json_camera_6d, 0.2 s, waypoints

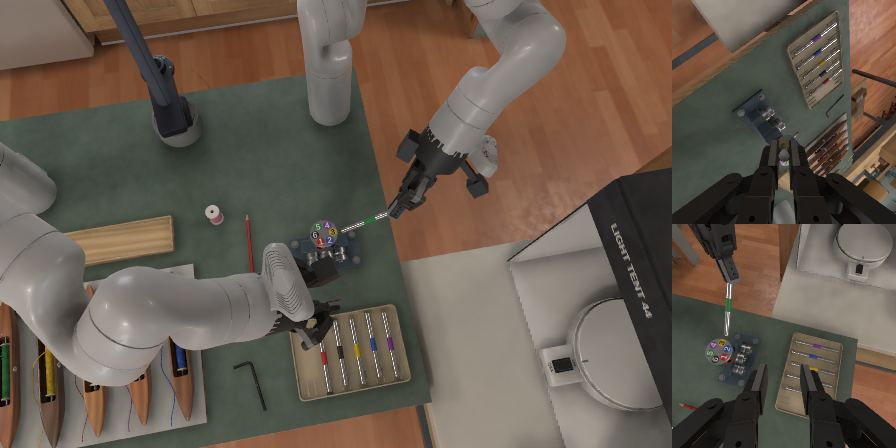R -20 99 673, 52 4 85, 43 85 -30, 31. L 105 -33 786, -42 64 64, -23 61 -76, 9. Camera 938, 0 -32 -95
{"right": {"position": [-0.020, 0.099, 0.673], "rotation": [0.739, -0.518, -0.431, 0.426, 0.855, -0.297], "gripper": 0.031}, "left": {"position": [0.105, -0.033, 0.786], "rotation": [0.879, 0.464, 0.108, -0.227, 0.607, -0.761], "gripper": 0.009}}

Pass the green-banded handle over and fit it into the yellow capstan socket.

{"right": {"position": [-0.020, 0.099, 0.673], "rotation": [0.738, -0.518, -0.432, 0.427, 0.854, -0.297], "gripper": 0.031}, "left": {"position": [0.103, -0.032, 0.787], "rotation": [0.877, 0.467, 0.115, -0.223, 0.607, -0.763], "gripper": 0.000}}
